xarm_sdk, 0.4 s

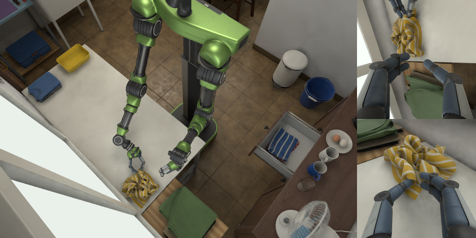R 625 132 281, 49 74 -46, 85 -52 7, 14, tips 0 -16 146, 12 15 147, -12 15 147. L 527 289 371, 62 -25 -74, -69 28 -67, 28, tips 0 23 145, 12 -22 147, -12 -22 147. Base. Camera 672 601 1827, -29 -31 -91, -69 73 -3
right.set_servo_cartesian([625.1, 131.8, 281.1, 171.0, -62.4, 66.6])
right.set_gripper_position(93)
right.move_thumb(0.0, -15.9, 145.7)
right.move_index(11.5, 15.2, 146.7)
right.move_middle(-11.5, 14.7, 146.9)
left.set_servo_cartesian([526.7, 289.1, 371.5, -138.0, -0.1, -111.8])
left.set_gripper_position(190)
left.move_thumb(0.0, 23.3, 145.3)
left.move_index(11.5, -21.9, 146.6)
left.move_middle(-11.5, -22.2, 146.6)
base.move(0.0, 0.0, 0.0)

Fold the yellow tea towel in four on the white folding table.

right.set_servo_cartesian([621.8, 136.9, 280.5, 171.1, -62.4, 67.0])
right.set_gripper_position(95)
right.move_thumb(0.0, -15.5, 145.3)
right.move_index(11.5, 15.0, 146.8)
right.move_middle(-11.5, 15.2, 146.1)
left.set_servo_cartesian([526.8, 288.9, 371.5, -138.0, -0.1, -111.8])
left.set_gripper_position(191)
left.move_thumb(0.0, 23.6, 145.2)
left.move_index(11.5, -21.8, 146.1)
left.move_middle(-11.5, -21.6, 146.2)
